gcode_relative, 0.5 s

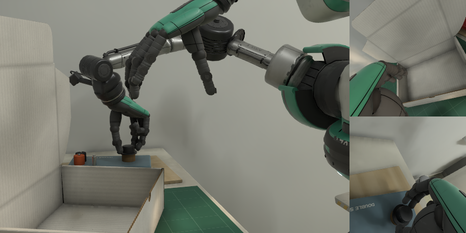R 516 -332 72, 0 0 -100, -75 -66 0, 37, tips 15 20 124, 24 73 125, 6 73 125, -10 40 66, -22 39 60. L 463 49 244, -1 0 -100, -100 0 1, 96, tips 15 12 123, 21 -106 124, 4 -106 125, -13 -107 122, -28 -104 102. Base. Camera 560 661 296, -16 -98 -15, -99 16 -1

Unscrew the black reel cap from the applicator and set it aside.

T1 G91 G1 X0.0 Y0.0 Z0.0 A0.0 B0.0 C0.0 S9.2
T1 M100 (thumb) 0.1 8.7 -0.3
T1 M100 (index) 0.1 -7.2 0.2
T1 M100 (middle) 0.0 -6.0 -0.7
